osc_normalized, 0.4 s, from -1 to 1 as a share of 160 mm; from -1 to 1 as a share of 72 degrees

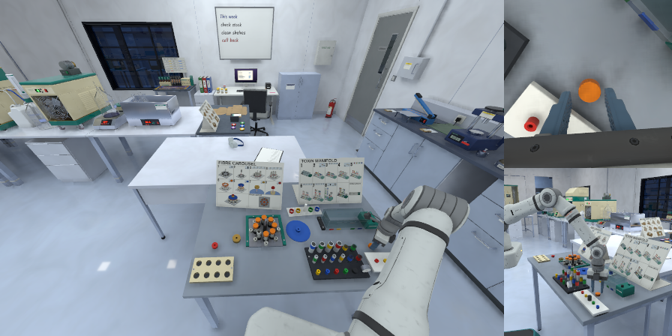R 615 -295 33, -1 0 -100, 89 -45 -1, 40. Base. Camera 7 174 857, 77 22 -60, 28 -96 0

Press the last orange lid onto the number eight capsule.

[0.010, -0.001, -0.085, 0.000, 0.000, 0.000, 0.28, 0.000, 0.000, 0.000]
